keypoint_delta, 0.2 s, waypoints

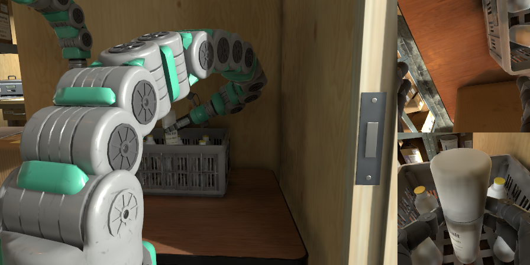R -102 197 1130, -87 43 22, 25 0 97, 40, tips 0 -29 145, 12 28 147, -12 29 147. L -396 131 1087, 0 100 0, 91 0 -42, 126, tips 0 75 145, 12 -74 147, -12 -74 147. Camera 1113, -1 19 98, 100 3 0

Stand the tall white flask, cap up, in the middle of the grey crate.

R500526499505500514497500485t500533486i500475492m500474491 L501500500
